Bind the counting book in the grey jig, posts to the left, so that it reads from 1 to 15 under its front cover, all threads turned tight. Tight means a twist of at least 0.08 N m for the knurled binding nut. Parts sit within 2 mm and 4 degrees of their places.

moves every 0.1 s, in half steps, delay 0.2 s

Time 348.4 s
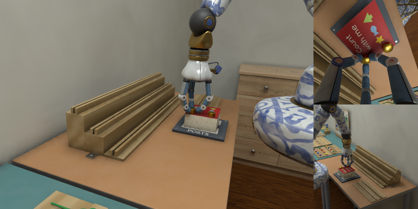C518 R533555415500600500496500400019t500483646i516508646m484509646e583429428

R500498500498614500500
R500498500498614500500
R500500500500612500500
R500500500500612500500
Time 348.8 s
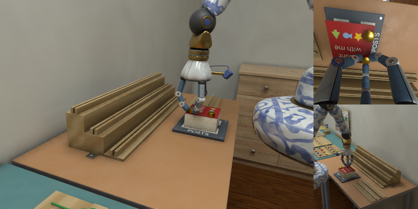C518 R532555416500600500422500438019t500482646i516508646m484509646e581427420

R500498500498614500500
R500498500498614500500
R500500500500614500500
R502500500500614500500
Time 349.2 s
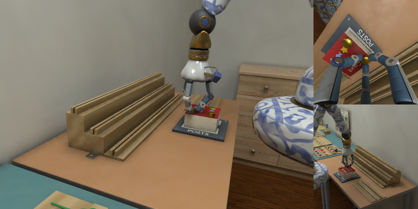C518 R532555416500600500402500518019t500482646i515508646m484509646e579425414

R502498500498614500500
R502498500498614500500
R500500500500614500500
R500500500500612500500
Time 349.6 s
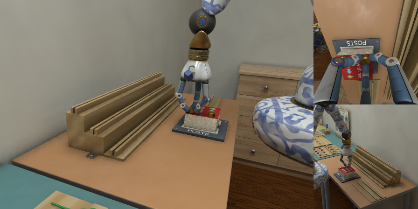C518 R532555416500600500459500591019t500482646i516508646m484509646e577425406

R502498500500612500500
R502498500500614500500e497500480
R500500500498614500500
R500500502498614500500
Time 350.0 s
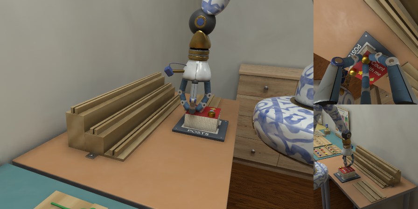C518 R532555416500600500542500591019t500482646i516508646m484509646e576425401

R500498500500614500500
R500500500500614498500
R502500500498606498500i496500499m503498498
R500498500500566500500t500501500i499500500m501499500
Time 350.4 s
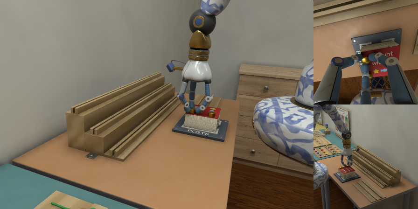C518 R532555416500600500596500527019t500482646i515508646m484508646e574425396

Rt500499500i501500500m499500500
R500500500500502500500t500499500i501501500m499501500
R500500500500500500500t500498500i501501500m498501500
Rt500497500i502502500m498501500
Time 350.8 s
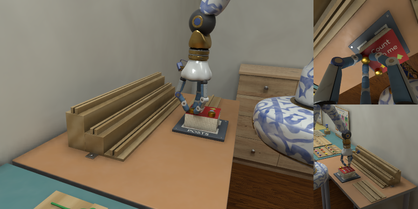C518 R532555416500600500600500498022t500481646i517508646m483509646e574425394

Ri503502500m497501500
Rt500498500m497502500
Rt500498500i502502500
hold
hold
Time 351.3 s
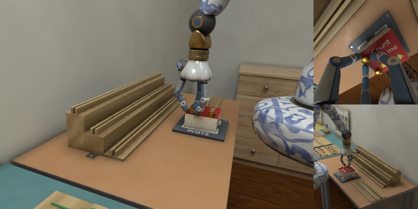C518 R532555416500600500600500498030t500477646i520511646m480511646e574425393

hold
R502500500500452500500
R502500500500404500500
R500498500502388500500
R500498500502386502500
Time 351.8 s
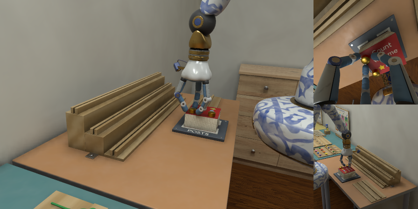C518 R533555416500600500598500522031t500477646i520512646m479512647e574425394

R500500500500386500500
R500500502500386500500
R500500500500386500500
R502500498500386500500
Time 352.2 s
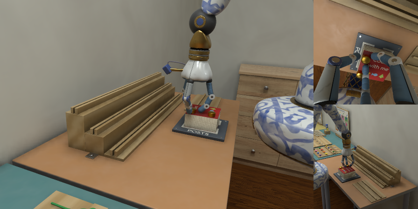C518 R533555416500600500547500588031t500477646i520512646m479512647e576425400

R500500500502386500500e509500532
R500498502502386500500
R500498502500388500500
R500500500500388500500
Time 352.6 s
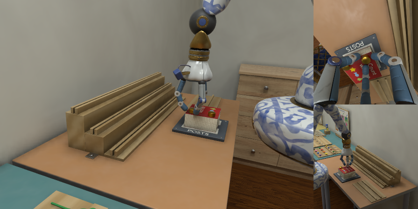C518 R533555416500600501454499589031t500477646i520512646m479512647e578425407

R500500500500386500500
R500500500500386500500
R500500500502386500500
R500500500502388500500
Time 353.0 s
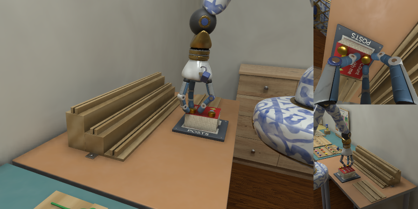C518 R533555416500600500406500533031t500477646i520512646m479512647e579425411

R500500500502388500500
R500500500502386500500
R500500500502386498500
R500500500502386498500e508512542
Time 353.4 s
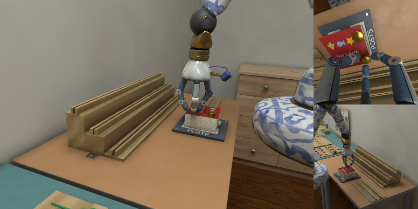C518 R533555416499600500419500442031t500477646i520512646m479512647e581426418

R500500500500386500500
R500500500500386500500
R500500500502388500500
R500500500502388500500
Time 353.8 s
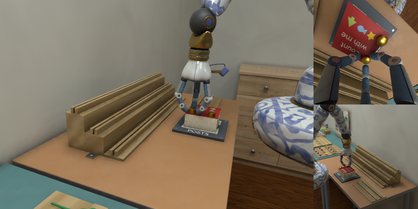C518 R533555415500600500492500400031t500477646i520512646m479512647e583429427

R500500500502386498500
R500498500502394498500t500502500i498499500m502499500
R500500500500434500500t500504500i496498500m504498500
R500500500m504498500
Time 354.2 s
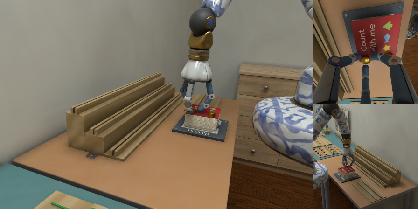C518 R533555415500600500561500421031t500477646i520512646m479512647e584431433

Rt500504500i496498500m504498500
Rt500501500i498499499m503498499
R500500500500500500500t500503499i495497498m506497498
Rt500503499
Ri495497498m505497498
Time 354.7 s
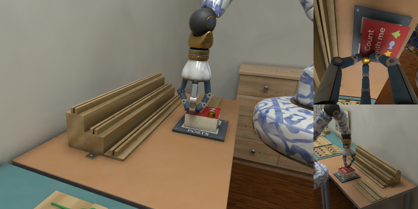C518 R532555415500600500575500434019t500483646i516509646m484509646e585433436

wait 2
R500500500500508500500
R500500500500548500500m505498498
R500500500500590500500i496498498m504498498
R500498500498610500500i497499499
R500498502498614502500i496500499
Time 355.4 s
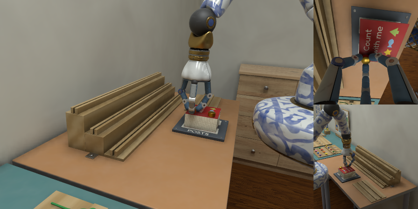C518 R532555415500600500557500418019t500483646i516508646m485509646e583431432

R500500500500614500500i495499498m504497498
R500500500498614500500i494499498
R500498500498614500500
R502498500498614500500t500503499i495499498
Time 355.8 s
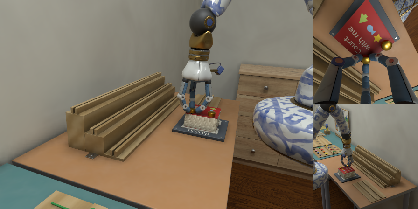C518 R533555415500600500486500401019t500482646i516508646m485509646e582428426

R500500500500614500500m505497498
R500500500500614500500
R500498500498612500500
R500500500498612500500
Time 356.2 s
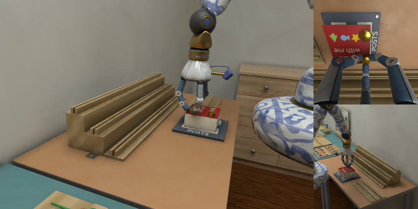C518 R532555416500600500410500456019t500483646i515509646m484509646e580426416

R500500500498614500500
R502498500500614500500e495496478
R502498500500614500500
R502500500498614500500
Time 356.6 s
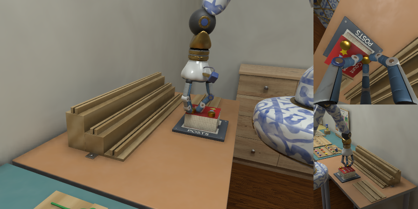C518 R532555416500600500404500529019t500483646i515509646m485509646e579425412

R500500500498614500500i494499498
R500500500500614500500t500502499
R502500500500614500500
R502498500500614500500m504497498
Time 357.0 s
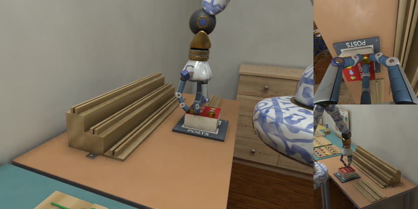C518 R532555416500600500459500591019t500483646i516509646m485509646e577425407

R502500500498614500500
R500500500498614500500
R500500500500612500500
R502500500500612498500
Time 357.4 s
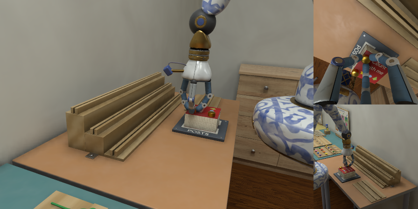C518 R533555416500600500552500585019t500482646i515510646m486509646e575425400

R502500500498614498500
R500500500500606500500i497498499m502498499
R500500500500566500500t500501500i499499500m501500500
Rt500499500i501500500m500501500
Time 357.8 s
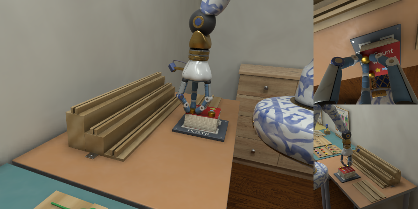C518 R533555416500600500599500517019t500482646i515510646m485508646e574425394

Ri501501500m499501500
Rt500498500i502502500m498501500
R500500500500500500500t500498500i503502500m498501500
Rt500497500i503502500m497502500
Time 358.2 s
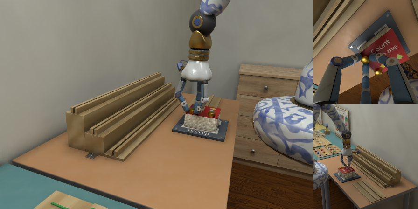C518 R533555416500600500600500498022t500480646i516510646m484509646e574425393

Ri503501500m496502500
Rt500498500
hold
Ri501500500
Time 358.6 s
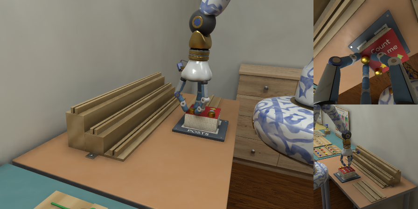C518 R533555416500600500600500498029t500477646i519512646m481511646e573425393

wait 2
R500498500502452500500
R500498500502404500500
R500498500500388500500
R500500500500388500500e511496534
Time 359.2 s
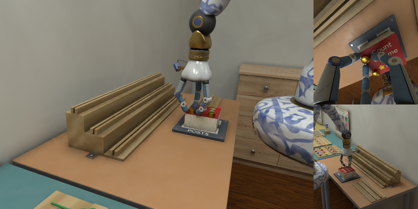C518 R533555416500600500598500522031t500476647i520512646m480512646e574425394

R500500500500386502500
R500498502500386502500
R500498500502386500500
R500500500502386500500
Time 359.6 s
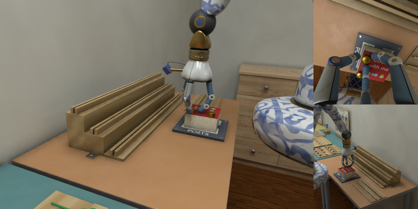C518 R533555416500600500538500593031t500476647i520512646m480512646e576425402

R500500500500386500500
R500500500500386500500
R500500500502386500500
R500500500502386500500
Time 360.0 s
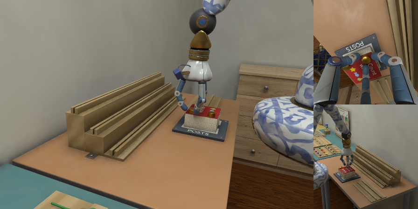C518 R533555416500600500464500593031t500476647i520512646m480512646e577424405

R500500500500388500500
R500500500500388500500e507504536
R500500500502386500500
R500500502502386498500
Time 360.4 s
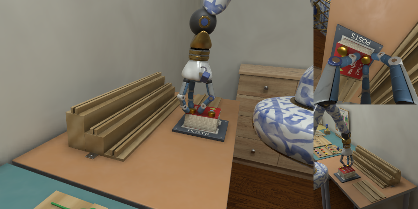C518 R532555416500600500406500534031t500476647i520512646m480512646e579425410

R500500500502386498500
R500500500500388500500
R502498500500388500500
R500498500502386500500
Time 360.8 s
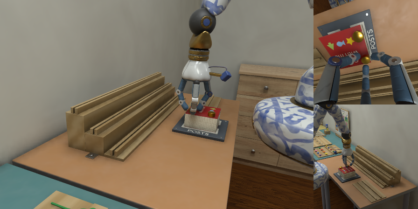C518 R532555416500600500413500451031t500476647i520512646m480512646e580426417

R500500500502386500500
R500500500502386500500e508514542
R500500502502386498500
R500500502502386498500
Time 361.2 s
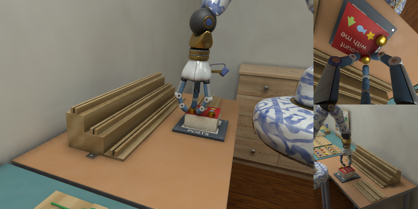C518 R533555415500600500480500402031t500476647i520512646m480512646e582428424

R500500500500388500500
R500500498500396500500t500503500i498499500m502499500
R500500500500434500500t500505500i496498500m504498500
R498500500500476500500t500505500
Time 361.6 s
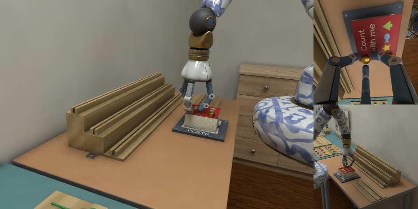C518 R533555415500600500568500426030t500477647i520512646m480512646e584432435

Rt500504500i496498500m504498500
Rt500502499i497498499m503498499
Rt500504498i495497497m505497497
Ri495497498
Rt500504499m505497498
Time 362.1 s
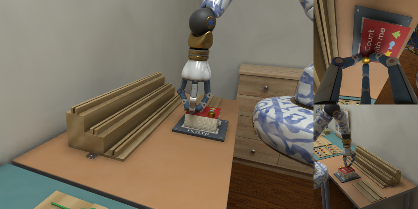C518 R532555415500600500575500434019t500483646i516509646m485509646e584433436

R502498500500508500500
R502498500500544500500
R502500500500586500500
R500500500500604500500
R500500500498608500500
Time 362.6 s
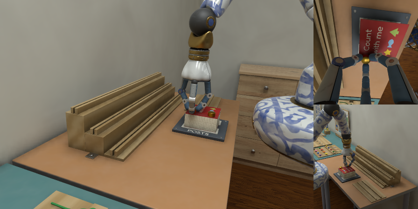C518 R533555415500600500558500419019t500483646i515509646m485509646e584431433

R500500500498608502500
R500498500500608502500
R500498500498608500500
R500500500498606500500
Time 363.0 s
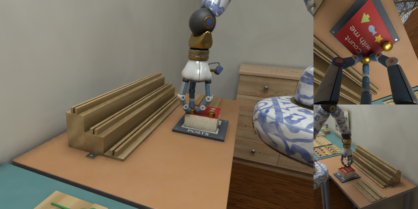C518 R532555416500600500491500400019t500483646i516509646m485509646e582428426

R500500500498608500500
R500500498498608500500
R500500500500608500500
R500498500500608500500
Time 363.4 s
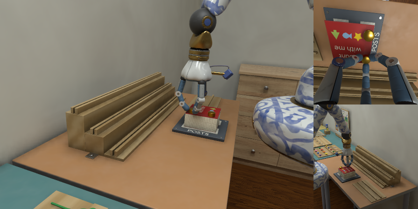C518 R533555416500600500415500447019t500483646i516509646m485509646e580426418

R500500500498608500500
R500500500498606500500e497498482
R502498500500608500500i494499497m503497498
R502500500500608500500
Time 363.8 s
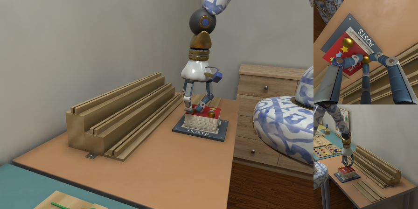C518 R533555416500600500401500515019t500483646i516509646m485509646e579425413

R500500500498608500500
R500498500498608500500
R502500500500608500500
R502500500500608500500
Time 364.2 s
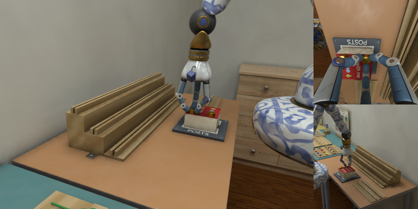C518 R533555416500600500443500582019t500483646i516510646m485509646e578425408

R502498500500608500500
R502500500498608500500
R502500500498606500500
R500500500500600500500
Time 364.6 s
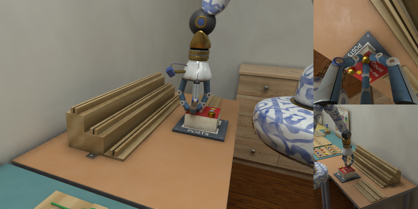C518 R533555416500600500531500595019t500483646i516510646m485509646e576425401

R502500500500562500500
R502500500500522500500i495499498m501498500
Rt500503499i495500499m500498500
Rm501498500
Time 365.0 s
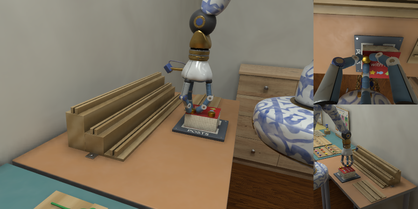C518 R532555416500600500577500564019t500483646i516509646m486509645e575425398

Rt500506497i492498497m504497498
Rt500511495i485494493m511494495
R500502500t500517491i478490487m518490489
Ri478490487
R502500502500504500500
R502500502500526500500
